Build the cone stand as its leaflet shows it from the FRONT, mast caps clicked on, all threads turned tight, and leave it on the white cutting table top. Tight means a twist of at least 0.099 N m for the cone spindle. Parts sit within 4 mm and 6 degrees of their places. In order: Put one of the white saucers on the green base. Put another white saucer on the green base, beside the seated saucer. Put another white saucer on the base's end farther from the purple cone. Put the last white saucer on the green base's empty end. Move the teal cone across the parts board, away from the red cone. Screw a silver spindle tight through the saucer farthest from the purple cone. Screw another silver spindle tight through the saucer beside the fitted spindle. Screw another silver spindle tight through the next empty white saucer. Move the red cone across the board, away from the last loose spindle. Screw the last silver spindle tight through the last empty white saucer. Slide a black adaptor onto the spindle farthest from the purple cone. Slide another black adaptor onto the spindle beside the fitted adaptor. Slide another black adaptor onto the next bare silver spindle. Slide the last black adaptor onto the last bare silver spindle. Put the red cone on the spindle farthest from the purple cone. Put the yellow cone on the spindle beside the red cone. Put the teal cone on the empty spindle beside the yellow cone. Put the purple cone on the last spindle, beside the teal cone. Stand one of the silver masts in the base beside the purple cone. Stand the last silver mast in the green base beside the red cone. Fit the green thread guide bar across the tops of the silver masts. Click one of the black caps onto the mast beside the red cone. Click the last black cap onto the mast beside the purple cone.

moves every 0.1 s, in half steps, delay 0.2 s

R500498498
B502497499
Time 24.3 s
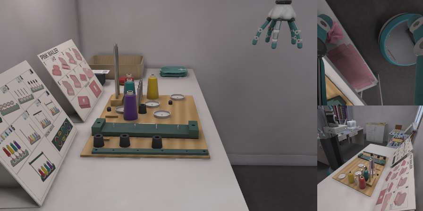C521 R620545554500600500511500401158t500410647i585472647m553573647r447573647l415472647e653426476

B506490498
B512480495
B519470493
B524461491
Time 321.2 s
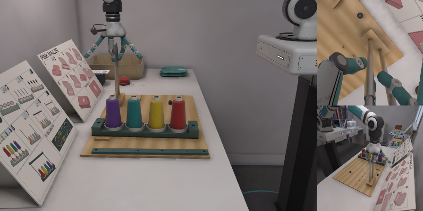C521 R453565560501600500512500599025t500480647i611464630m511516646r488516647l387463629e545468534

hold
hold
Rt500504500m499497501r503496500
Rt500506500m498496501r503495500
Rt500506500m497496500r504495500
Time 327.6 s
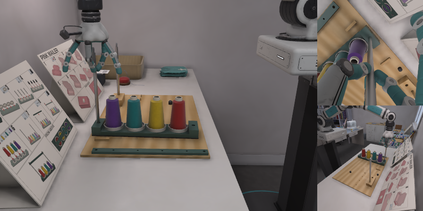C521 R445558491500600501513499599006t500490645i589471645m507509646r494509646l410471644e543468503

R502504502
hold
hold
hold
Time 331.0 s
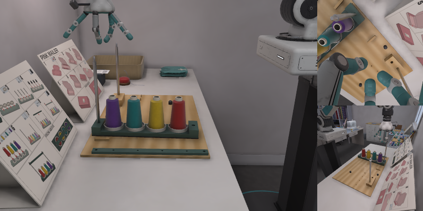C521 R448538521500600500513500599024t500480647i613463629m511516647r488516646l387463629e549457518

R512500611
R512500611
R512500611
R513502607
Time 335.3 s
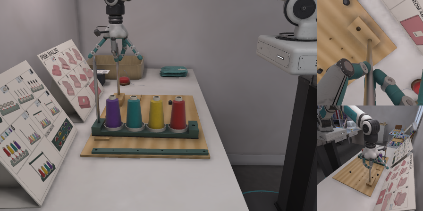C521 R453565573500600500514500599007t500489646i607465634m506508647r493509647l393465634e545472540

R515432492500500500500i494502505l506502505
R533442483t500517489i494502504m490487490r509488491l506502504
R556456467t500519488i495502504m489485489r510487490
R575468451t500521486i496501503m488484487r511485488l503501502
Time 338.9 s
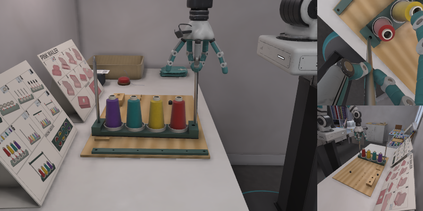C521 R529556486500600500513500599006t500489646i589471645m506508647r493510646l411471645e600424507

R500502500501500504500
R502502500501500504500
hold
hold
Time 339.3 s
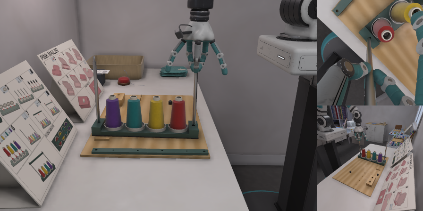C521 R529556485498600501513499599006t500489646i589471645m506508647r493510646l411471645e601424507

R501500504
R501500504500500502500
hold
hold
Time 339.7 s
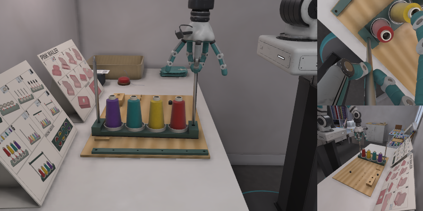C521 R529557486497600501513499599006t500489646i589471645m506508647r493510646l411471645e601424507

hold
R504498503
hold
hold
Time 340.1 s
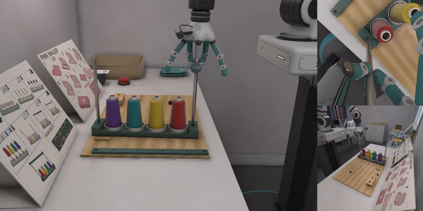C521 R529557486497600501513499599006t500489646i589471645m506508647r493510646l411471645e601423507

R502500502
R502504502
R502506502
R502506502
R502506502
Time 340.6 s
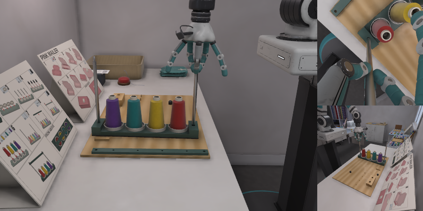C521 R529558486497600501513499599006t500489646i589471645m506508647r493510646l411471645e600424507

R502506502
R502506502
hold
hold
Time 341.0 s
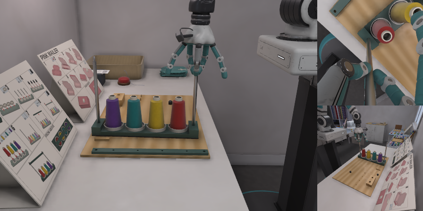C521 R529559486497600501513499599006t500489646i589471645m506508647r493510646l411471645e599424506

R502498502
hold
R502500502
R502512502
R502524502
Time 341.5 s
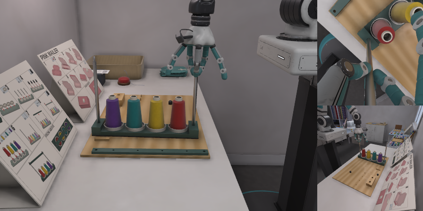C521 R529560486497600501513499599006t500489646i589471645m506508647r493510646l411471645e599424506

R502524502
R502518502
R502508502500500500500
hold
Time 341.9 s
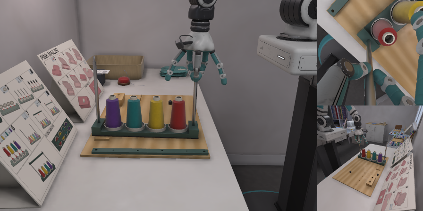C521 R529565486497600501513499599006t500489646i589471645m506508647r493510646l411471645e595425505

hold
Rt500511494m494492495r506492495
R502498502500502500500t500501500m500499500r500499500
Rt500499500m500501500r500501500
R502500502500502500500m500500499r500501499
Rt500500499m500500499r500501499
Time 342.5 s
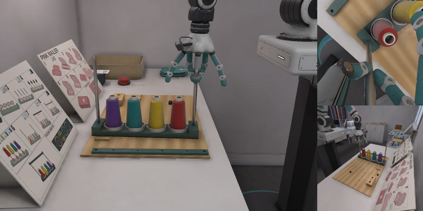C521 R529565486497600501513499599008t500488647i589471645m507509648r492510647l411471645e594425505

R502498502500502500500t500499499m501501499
R502496502t500495500i502500499m503504500r497504500l498500499
R502492502t500493499i511496494m505507499r496505500l488496493
R502474502498498498500t500495500i516495491m504505500r497504500l482494489
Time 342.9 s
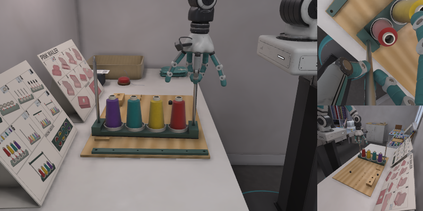C521 R529565486498600501515499599012t500486646i589471645m508510647r492512646l411471645e594425505

R502454502497496495500t500498500i515495490m502503500r499501500l482494488
R502436502i512496491l488496491
R502426502i508497493l493498494
R502428500i506498495
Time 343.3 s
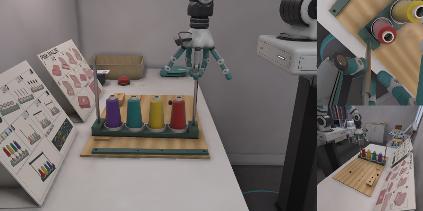C521 R529558486499600500513500599023t500480646i605466636m512516646r489516646l393465634e600424507

R502438500
R502464502500500498500l498499499
hold
R500498502
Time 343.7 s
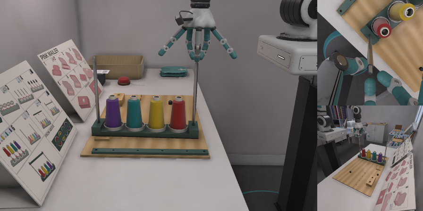C521 R529544486500600500513500599023t500480646i613463629m511516646r489515646l388464630e609422509

hold
Rr499501501
Rt500490504m506508504r494508504
Rt500468507m519527507r480527507
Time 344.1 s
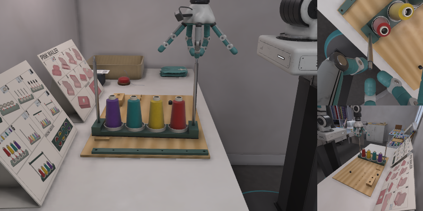C521 R529544486500600500513500599023t500480646i613463629m511516646r489515646l388463630e608422509

Rt500451505m532545504r467545504
Rt500446497m533545497r466546497
Rt500462494m524533493r476533493
Rt500477494
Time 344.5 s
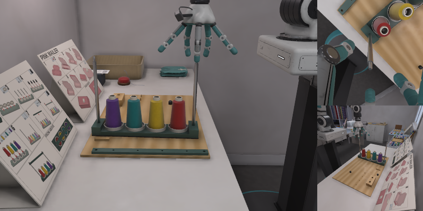C521 R529544486500600500513500599122t500431653i613463629m540556653r459556653l388463630e608422509

hold
hold
R498490500t500503499m500500499r500500499
R491484494t500507500m497496500r503496500
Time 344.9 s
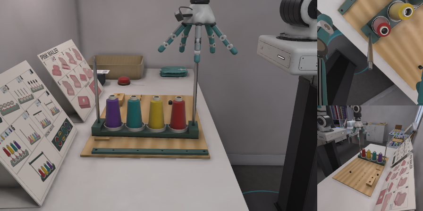C521 R529544486500600500513500599158t500409647i613463629m552572647r447572647l388463630e608422509

R484482487500498500500t500510500m495494500r505494500
R479484482t500510500m494492500r506492500
R473486477500498500500t500509499m494492499r506492499
R470486473500496500500t500507499m494492499r506492499
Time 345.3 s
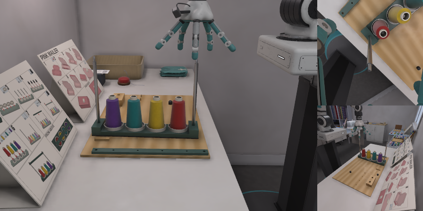C521 R526541483500600500512500599146t500420647i613463629m547566647r452565647l388463630e607422509

R468488470t500505500m494492500r506492500
R466490472498498502500t500506500m494492500r506492500
R470494475498498502500t500506500m494491500r506491500
R474496475500496500500t500508500m494491500r507491500
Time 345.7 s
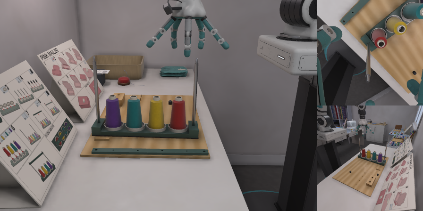C521 R518538476500600500510500599123t500428647i613463629m540555647r460555647l388463630e601424506

R479502480t500508500m493490500r507491500
R482508485t500508500m493490500r507490500
R486514490t500508500m493490500r507490500
R487520490t500508500m493491498r507490498
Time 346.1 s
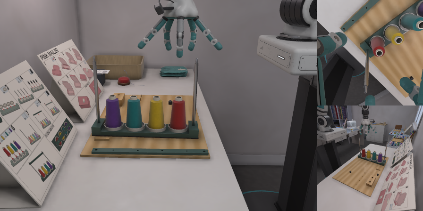C521 R513539471500600501508499600098t500438646i613463629m532544647r468544647l388463630e595425503

R487528490498498502500t500508500m493491494r507491494
R489536490t500509500m493491491r507491491
R489540490t500510500m494491489r506492489
R489542490500498500500t500511497m494492492r506492492
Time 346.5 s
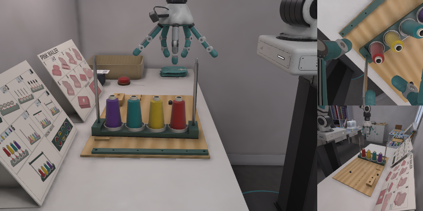C521 R510545469500600500508500600071t500449646i613463629m523532641r477532641l388463630e589428501

R489542490t500511492r502496495
R489542490t500511489m498497498r502496498
R487542490t500510490m498497499r502497499
R487542490t500510494r503497500
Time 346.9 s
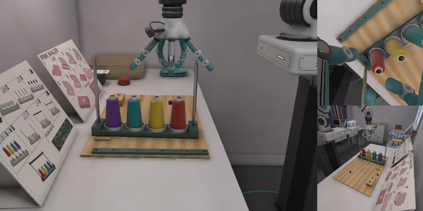C521 R507555466500600500507500600049t500463639i613463629m517524633r482525633l388463630e582431497

R489542490500498502500t500504500m498497498r502498499
R489540490t500496502m499499500r500499500
R489540490t500498499r500499500
R489542490t500502498
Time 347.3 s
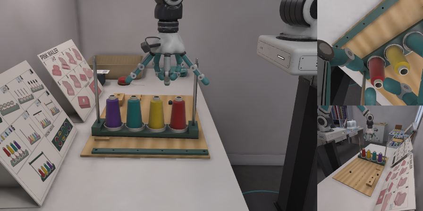C521 R504565464500600500506500600040t500470635i613463629m515522632r484522632l388463630e576436494

R487542490500498500500t500504498
R487542490t500504499
R489542490
R489542490
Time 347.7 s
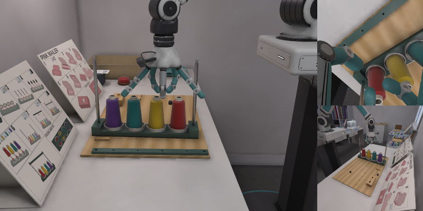C521 R500576461500600501505499600038t500472633i613463629m516522633r484521632l388463630e569442491

R489542490
R487540490498498502500
R489540490
R489542490
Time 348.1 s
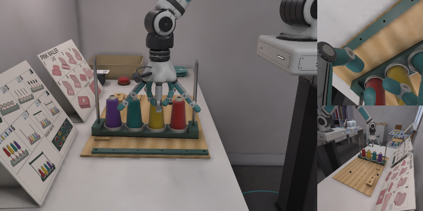C521 R498584458500600500504500600038t500473633i613463629m516522633r484521632l388463630e563448487

R489544490
R489542490500498500500
R491540492
R491538492
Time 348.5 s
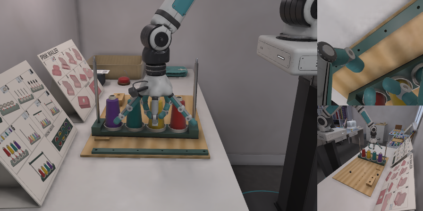C521 R495594456501600500503500600038t500473633i613463629m516522633r484521632l388463630e557455484

R491534492
R493532493
R495528495
R496526497
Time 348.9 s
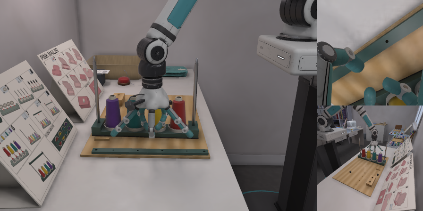C521 R493603454501600500503500600038t500473633i613463629m516522633r484521632l388463630e553462482

R496522497500498502500
R496518497
hold
hold
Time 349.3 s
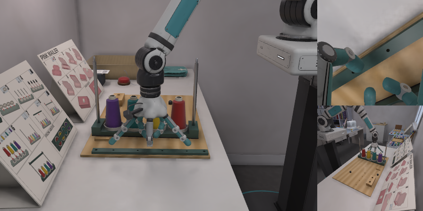C521 R492608453500600500502500600038t500473633i613463629m516522633r484521632l388463630e551466481

hold
hold
R502508500
R500520500
R500528500
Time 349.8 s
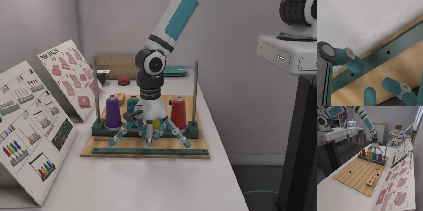C521 R492608453500600500502500600038t500473633i613463629m516522633r484521632l388463630e551467480

R502528500
R504526503
R502520502
R502510502
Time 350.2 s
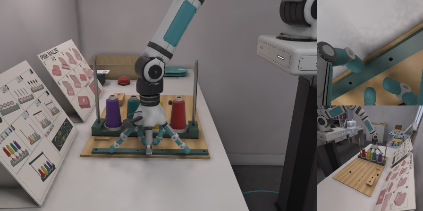C521 R492614453500600500502500600038t500473633i613463629m516522633r484521632l388463630e549471479

hold
hold
hold
Rt500503500m498497500r502498500
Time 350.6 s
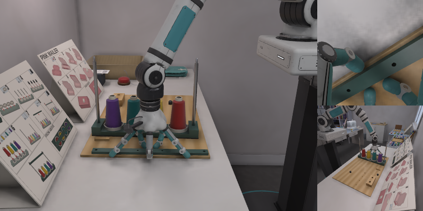C521 R492616453500600500502500600038t500473633i613463629m515522633r484521632l388463630e548472479

Rt500505500m497496500r503496500
Rm497496500
Rt500504500m497496500r503496500
Rt500504500m497496500r503496500
Rt500504500m497496500r503496500
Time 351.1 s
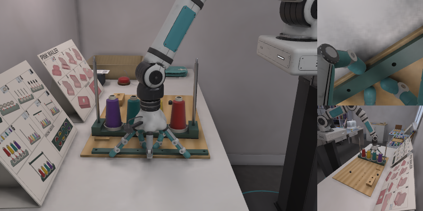C521 R492616453500600500502500600029t500478633i613463629m513518633r487518632l388463630e548472479

Rt500501499m499498499r501499499
Rt500504496i498501502m498496496r502496496l501501501
Rt500508493i495502505m496494494r504494494l505502504
Ri493503506m496493495l507502506
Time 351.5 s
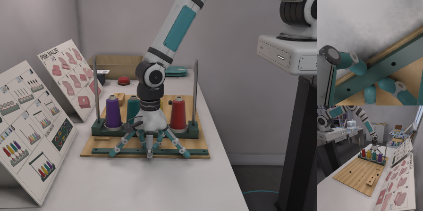C521 R492616453500600500502500600024t500479632i612464630m511516633r489516632l390464631e548472479

R500482502t500508495i493502506r504493495l507502505
R499454506i494502505m497492495l504501503
R499424516i494502505r502493496l502501502
R499406528500502500500
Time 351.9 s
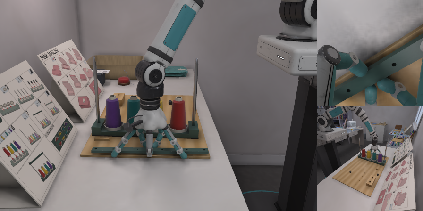C521 R491610453500600500502500600023t500480632i604466637m510516632r490516632l400468640e549469480

R496400538
R495398542
R497400542500502498500r501492496l501500500
R497400544
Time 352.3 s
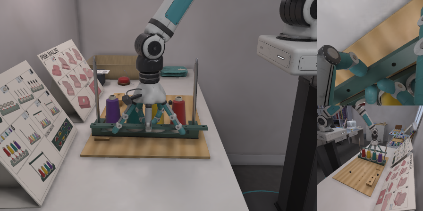C521 R491592460499600500503500600023t500480632i601467640m510516632r490516632l400468640e556455487

R497400544m498492495l503501501
R495402544l505502503
R495402544500502500500l506502504
R496402546l506502503
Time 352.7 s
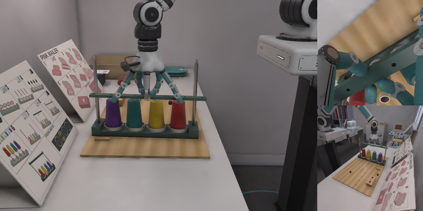C521 R490571469500600500504500600023t500480632i600467640m510516632r490516632l403469641e565444494

R496402546
R496404546500502498500
R495420546m499491495r500492495l502501501
R497448544
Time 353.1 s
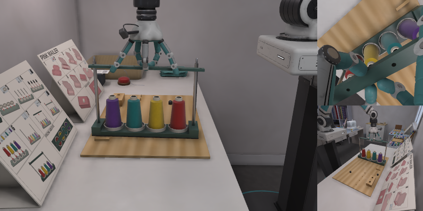C521 R488550479500600499505501600023t500480632i600467640m510516632r490516632l409471644e574436501

R497480542
R495508540502502500500
R497518530
R500510514
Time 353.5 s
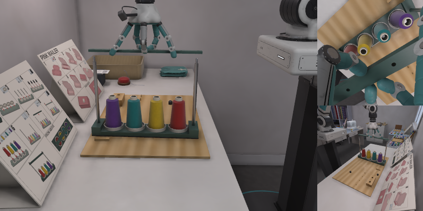C521 R487545487500600500506500600023t500480632i600467640m510516632r490516632l411471645e575434505

R503500505
hold
Rm500491495r499491496
hold
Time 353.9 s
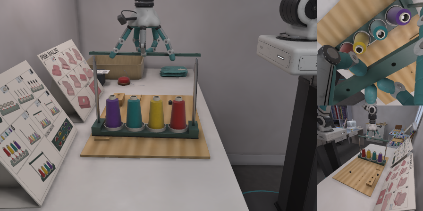C521 R487547489500600500506500600023t500480632i600467640m510516632r490516632l411471645e575434505

hold
hold
R504500503498498500500
R504504503
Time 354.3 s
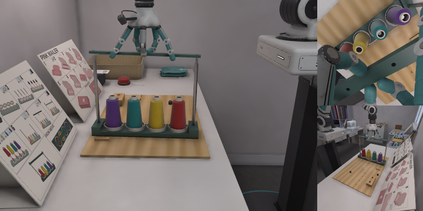C521 R487547489500600500506500600023t500479632i600467640m510516632r489515632l411471645e575434505

R502506502
R502508502
R502508502m501491495r499491495
R502510502
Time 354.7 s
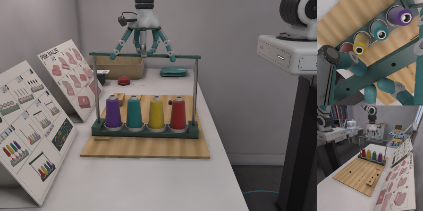C521 R487548489501600500506500600023t500479632i600467640m510516632r489515632l411471645e574435505

R502508502
R504508503
R504508503
R502508502
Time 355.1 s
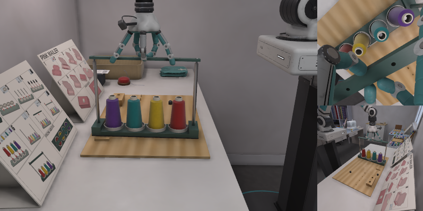C521 R487551489501600500506500600023t500479633i600467640m510515632r489515632l411471645e573436505

R502508502
hold
Rt500509494m502491496r498492496
hold
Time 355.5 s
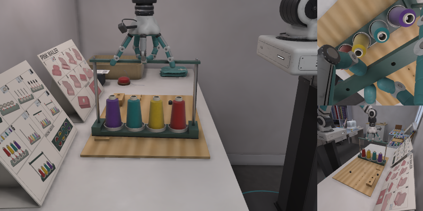C521 R487553489501600500506500600023t500479633i600467640m511515632r489515632l411471645e572436505

hold
R502502500t500505497m500496498r499496498
R502502500500502500500t500501500m499500500r500499500
Rt500499500m500501500r500501500
R502500502m501501500r499501500
R502498502t500499500r499501500
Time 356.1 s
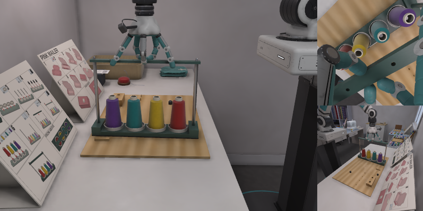C521 R487553489501600500506500600024t500478633i600467640m510516632r489516632l411471645e572436504

R504490503t500498500m502501500r498501500
R504468503t500496500m503503500r498503500
R502448502500498502500i501500499r498503500l498499499
R502460502t500499499i506498495m502503500r498503500l488496493
